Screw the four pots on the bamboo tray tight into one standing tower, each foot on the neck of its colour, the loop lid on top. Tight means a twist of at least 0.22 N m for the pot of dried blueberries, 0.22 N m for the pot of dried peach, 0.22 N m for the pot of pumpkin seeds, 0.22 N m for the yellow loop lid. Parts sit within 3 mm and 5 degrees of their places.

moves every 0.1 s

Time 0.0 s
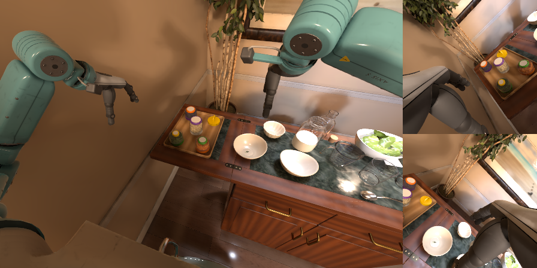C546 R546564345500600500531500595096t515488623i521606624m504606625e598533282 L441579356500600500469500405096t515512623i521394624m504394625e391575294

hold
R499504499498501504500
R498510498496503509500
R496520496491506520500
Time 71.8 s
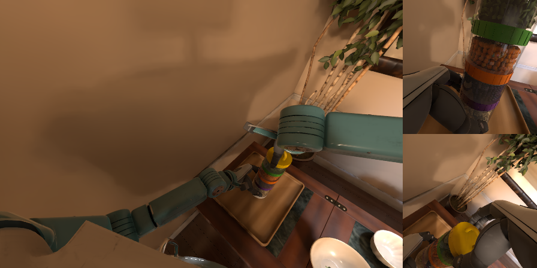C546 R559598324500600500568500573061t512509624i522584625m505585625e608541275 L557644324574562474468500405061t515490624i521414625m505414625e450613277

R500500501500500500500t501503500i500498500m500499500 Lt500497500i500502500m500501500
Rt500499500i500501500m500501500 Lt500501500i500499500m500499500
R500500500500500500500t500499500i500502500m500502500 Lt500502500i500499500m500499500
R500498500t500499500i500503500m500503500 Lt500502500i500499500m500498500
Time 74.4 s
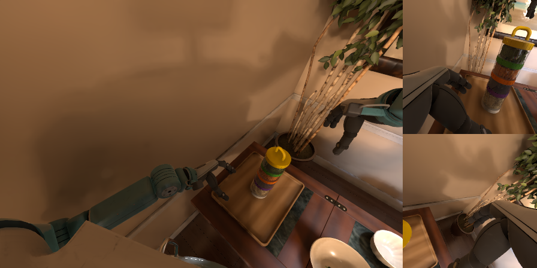C546 R588578326500600500532500595084t515497624i522596625m504596625e629533247 L525627318575562475468500405084t515503624i521403626m504404626e418609271

done
